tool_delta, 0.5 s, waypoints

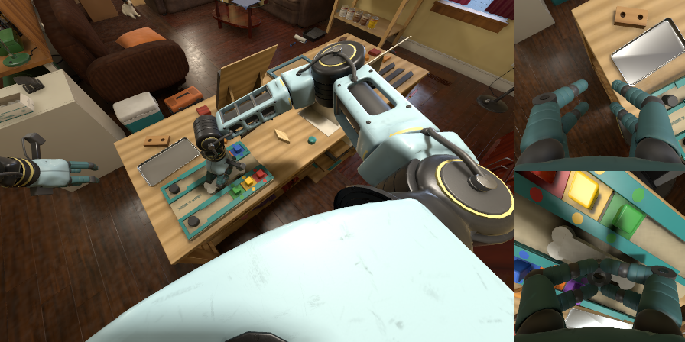R -117 543 281, 0 100 0, -38 0 -93, 2, tips 19 -9 108, 19 9 108, -19 9 108, -19 -9 108. L -494 439 226, -7 90 42, 99 0 17, 32, tips 19 24 131, 19 -23 131, -19 -24 131, -19 24 131. Base. Camera 604, 0 88 48, 100 0 0

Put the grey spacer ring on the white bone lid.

R500500514500499500498t500502499i500496498m500495497r500505496 L500500500500500500501t500500500i500500500m500499500r500501500 B500500500
